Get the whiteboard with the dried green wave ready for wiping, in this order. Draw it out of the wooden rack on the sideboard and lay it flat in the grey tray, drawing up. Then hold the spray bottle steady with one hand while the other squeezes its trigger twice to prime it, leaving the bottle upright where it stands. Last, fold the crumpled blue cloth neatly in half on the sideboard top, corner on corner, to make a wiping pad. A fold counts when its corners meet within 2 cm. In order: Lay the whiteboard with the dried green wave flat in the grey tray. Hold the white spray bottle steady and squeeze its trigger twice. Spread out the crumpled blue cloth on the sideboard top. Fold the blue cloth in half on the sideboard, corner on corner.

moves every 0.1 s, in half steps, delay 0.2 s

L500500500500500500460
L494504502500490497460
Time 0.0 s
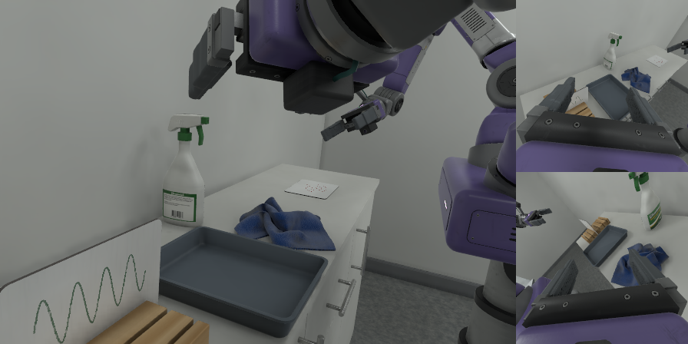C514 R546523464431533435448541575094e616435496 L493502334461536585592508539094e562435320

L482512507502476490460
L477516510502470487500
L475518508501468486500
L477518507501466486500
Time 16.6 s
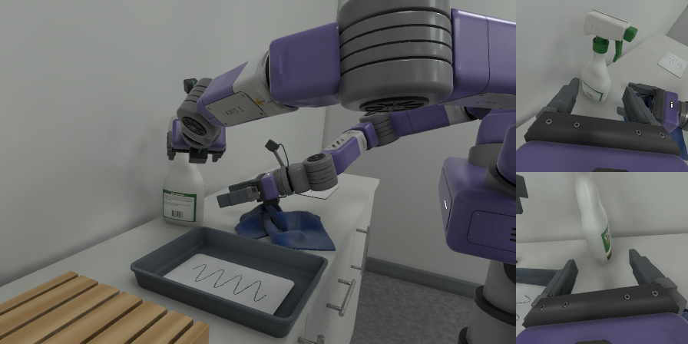C514 R478567453408536518520503598094e581522495 L462537437481546587598502521080e524495333

L481476524518522500500
R501498502
hold
hold
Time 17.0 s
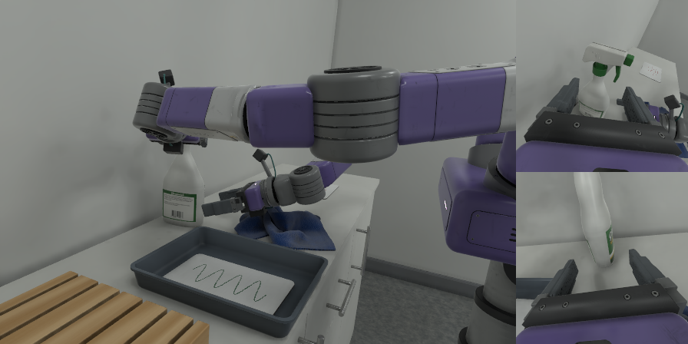C514 R473571452409534525527500596094e576525487 L457531443499531595600500501080e521506348

hold
R468510509500504500500 L501504510500502500500
R438520514500506500500e464494452 L503508519500504500500
R432520513500506500500e459484446 L501510523500504500500
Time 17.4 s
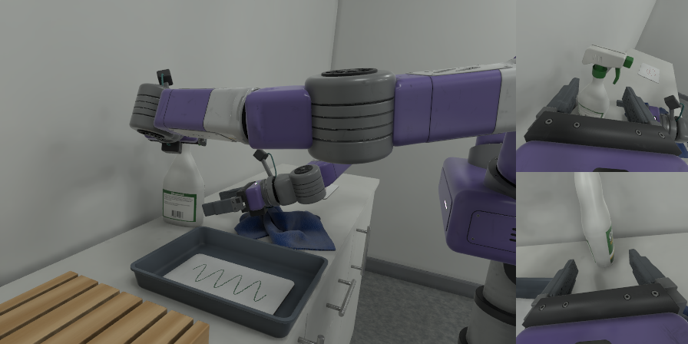C514 R473570452409534525527500596094e576525487 L457531443499531595600500501080e521507349

R441514514500504500460 L501510523500504500500
R448510516500502500460 L505508525
R455508515499500498460 L504506526500502500500
R471506509 L500508524
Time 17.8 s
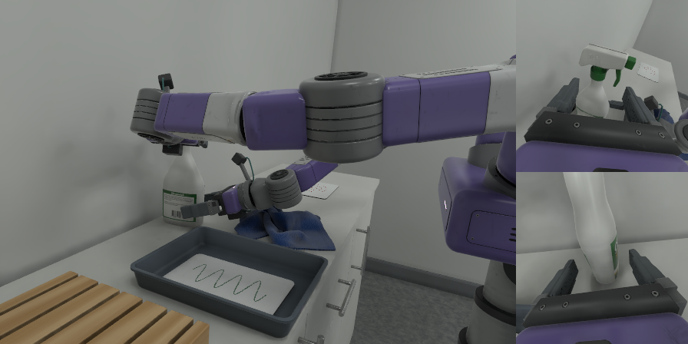C514 R459574455410534529531500595094e569523476 L457533448502530595600500498080e520508354

R487502503 L501510526
R496500501500500500470 L502510527
L502508530
R500500500 L501508528
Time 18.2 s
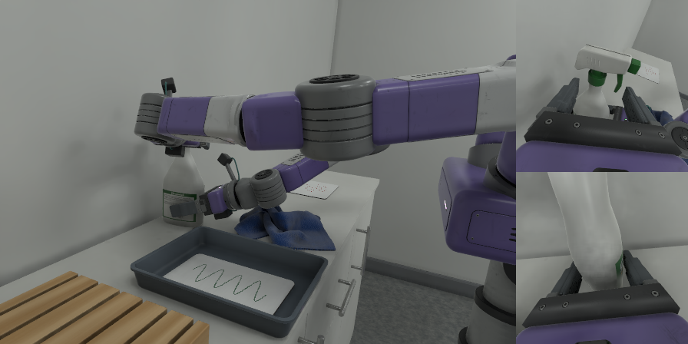C514 R453575457411535529531500595066e566523470 L457535453503530595600500497080e520508360

L501510526
L500506516
hold
hold
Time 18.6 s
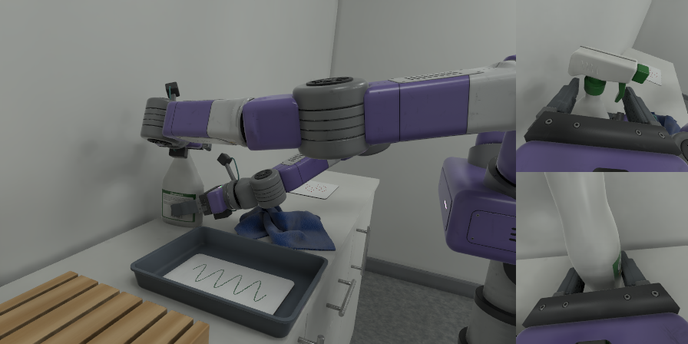C514 R453575458411535529531500595059e566523470 L458537460503530595600500497080e520509366

hold
hold
L500500500500500500466
hold
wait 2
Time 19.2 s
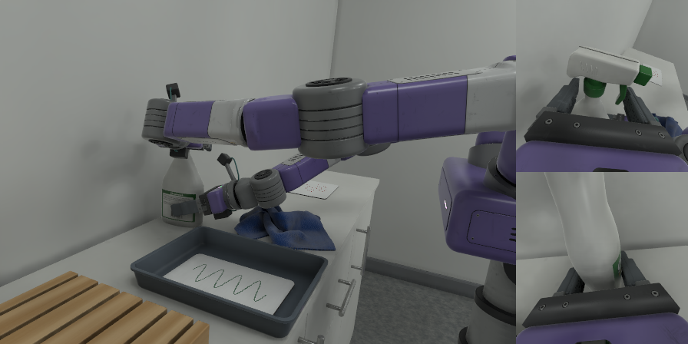C514 R453575458411534529531500595059e566523470 L458537460503530595600500497080e520509367

hold
L504500502499502498500
hold
hold
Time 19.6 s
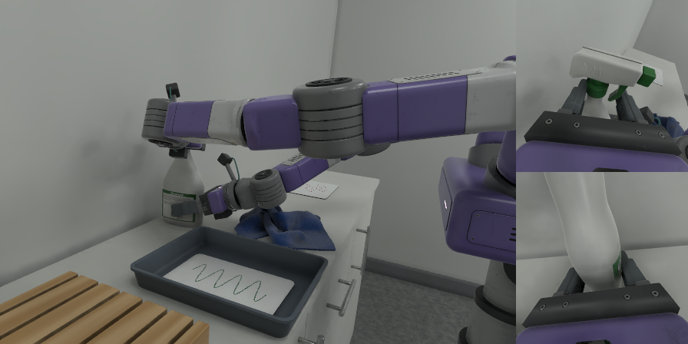C514 R453575458411534529531500595059e566523470 L457537460502530595600501497053e520509367

L504500499500502500522
hold
hold
hold
